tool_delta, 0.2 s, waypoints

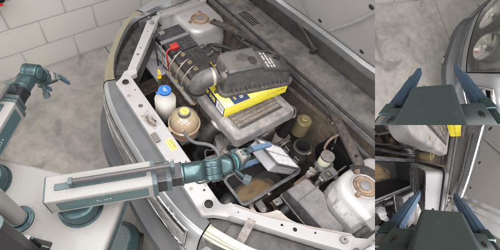R 294 982 602, 82 34 47, 29 -94 18, 80. L -587 1106 1039, 7 86 50, 93 -24 28, 80. Camera 2014, 2 80 59, 100 -2 0

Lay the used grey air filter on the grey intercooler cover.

R501489498505493500500 L500500500500500500500
